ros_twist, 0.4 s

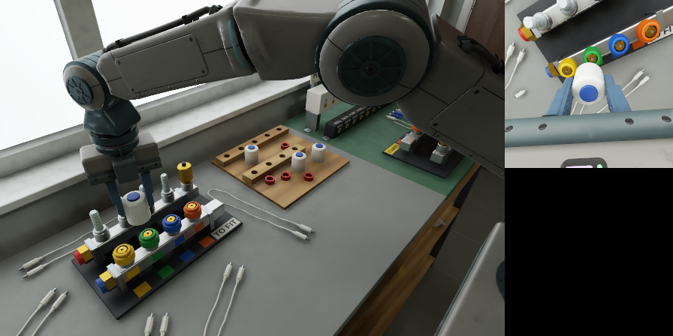R 642 342 189, 0 0 -100, -31 -95 0, 40. Base. Camera 189 502 571, 57 -58 -58, -71 -70 0

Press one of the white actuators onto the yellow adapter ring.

twist: {linear: {x: 0.011, y: 0.091, z: -0.068}, angular: {x: -0.01, y: 0.01, z: 0.11}}
gripper: {position: 0.030}
cmd_vel: {linear: {x: 0.000, y: 0.000}, angular: {z: 0.000}}
